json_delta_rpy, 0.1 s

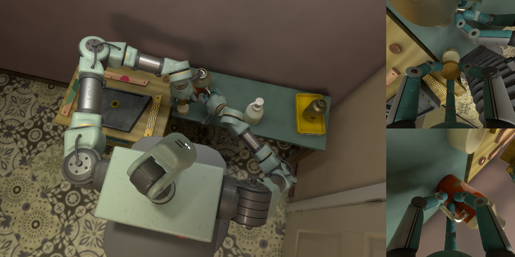R 507 -29 62, 60 52 -60, 50 34 80, 16, tips 0 -16 147, 13 8 147, -14 8 147. L 446 62 117, 0 -1 -100, -19 -98 1, 35, tips 0 25 145, 22 -13 146, -22 -13 146. Base. Camera -32 -98 1238, 30 8 -95, 20 -98 -1

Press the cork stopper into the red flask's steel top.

{"left": {"position": {"x": 5.8, "y": -2.8, "z": 12.2}, "rotation": {"roll": -0.2, "pitch": 0.0, "yaw": 4.0}, "grip": 0.14}}
